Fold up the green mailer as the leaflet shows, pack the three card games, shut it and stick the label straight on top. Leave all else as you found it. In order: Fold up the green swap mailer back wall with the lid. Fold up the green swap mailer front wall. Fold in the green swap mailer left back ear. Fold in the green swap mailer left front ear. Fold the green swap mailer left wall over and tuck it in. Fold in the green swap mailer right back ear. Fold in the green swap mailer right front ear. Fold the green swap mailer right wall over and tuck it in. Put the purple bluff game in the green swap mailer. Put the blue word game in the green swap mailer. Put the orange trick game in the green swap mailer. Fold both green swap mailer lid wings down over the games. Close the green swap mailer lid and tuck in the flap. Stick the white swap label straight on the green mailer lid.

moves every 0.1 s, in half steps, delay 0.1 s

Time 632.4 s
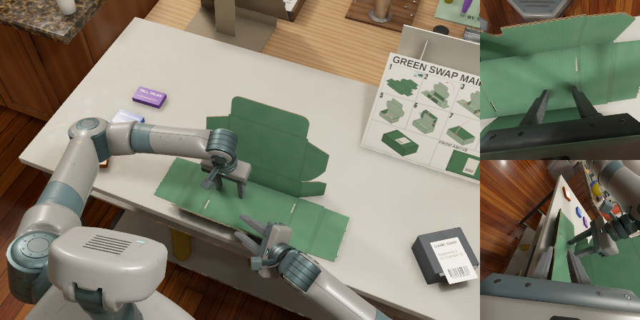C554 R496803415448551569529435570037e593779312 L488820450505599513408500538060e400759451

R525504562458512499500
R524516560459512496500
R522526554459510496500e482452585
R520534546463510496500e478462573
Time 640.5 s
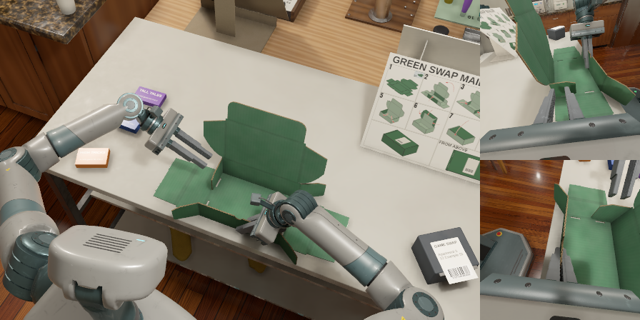C554 R495818419448582524539498592003e586768340 L468802464578552467461500408025e349767433

L402490395504500511500
L407498385504500511486
L419510378504502511500
L434522372504502511500
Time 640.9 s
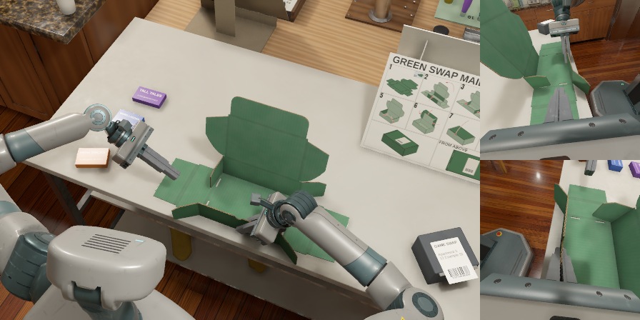C554 R495818419448582524539498592003e586768340 L449800447574559469461501408000e327752422

L455538371503502510500
L476550375
L521564397
L561570430e533582518
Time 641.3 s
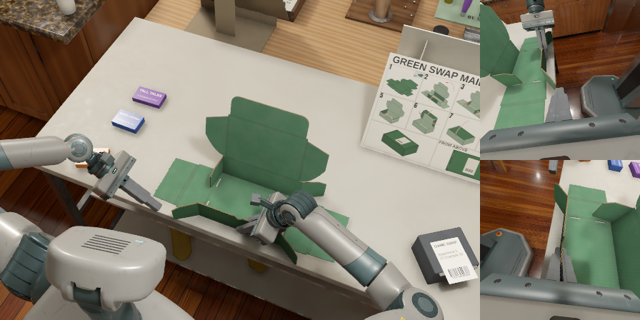C554 R495818419448582524539498592003e586768340 L439806424571564471461501408000e316738413

L567552488e547592528
L548526542
L523508575
L512500583498500501522
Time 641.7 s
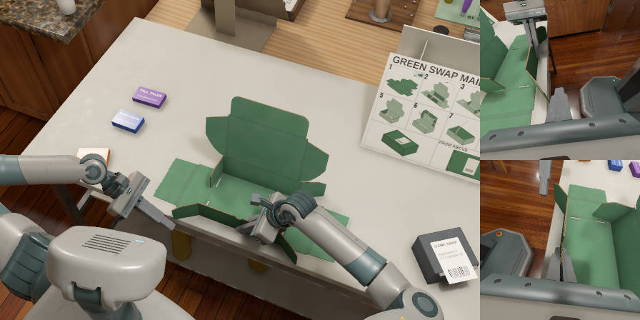C554 R495818419448582524539498592003e586768340 L449816419571564470460501408000e322751417

L517498580
L528498572500500500540
L544498548503500501530
L557496522503498501513
